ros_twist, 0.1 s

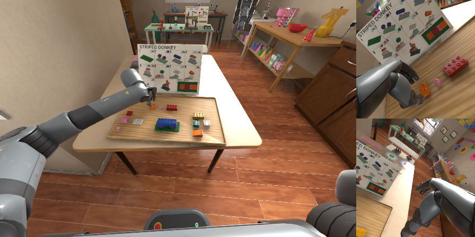R 644 -242 1152, 0 0 -100, 95 -30 0, 96, tips 17 -13 122, 29 106 123, 6 107 125, -18 107 121. L 681 128 787, 1 0 -100, -99 16 -1, 38, tips 16 -20 123, 26 -74 125, 6 -74 125, -13 -40 67. Base. Camera 130 -4 1224, 68 -3 -73, -5 -100 0

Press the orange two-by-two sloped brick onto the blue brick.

right_twist: {linear: {x: 0.000, y: 0.000, z: 0.000}, angular: {x: 0.00, y: 0.00, z: 0.00}}
right_gripper: {position: 0.096}
right_thumb: {thumb_x: 0.000, thumb_y: 0.000, thumb_z: 0.000}
right_index: {index_x: 0.000, index_y: 0.000, index_z: 0.000}
right_middle: {middle_x: 0.000, middle_y: 0.000, middle_z: 0.000}
right_ring: {ring_x: 0.000, ring_y: 0.000, ring_z: 0.000}
left_twist: {linear: {x: -0.001, y: -0.020, z: -0.060}, angular: {x: 0.00, y: 0.00, z: 0.00}}
left_gripper: {position: 0.038}
left_thumb: {thumb_x: 0.000, thumb_y: 0.000, thumb_z: 0.000}
left_index: {index_x: 0.000, index_y: 0.000, index_z: 0.000}
left_middle: {middle_x: 0.000, middle_y: 0.000, middle_z: 0.000}
left_ring: {ring_x: 0.000, ring_y: 0.000, ring_z: 0.000}
cmd_vel: {linear: {x: 0.000, y: 0.000}, angular: {z: 0.00}}
